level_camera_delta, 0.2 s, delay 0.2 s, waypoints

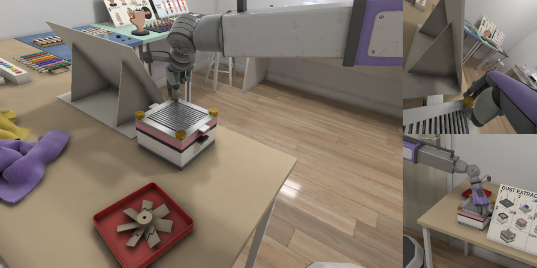R -67 341 672, 0 100 0, -22 0 98, 15, tips 11 32 121, 25 60 122, 5 64 124, -8 28 64, -17 31 56. Base. Camera 1216, 3 58 81, 100 -5 0

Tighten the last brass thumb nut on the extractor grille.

R502500501500502499486t513521492i497492498m500484493r500500498l500499502 B500500500
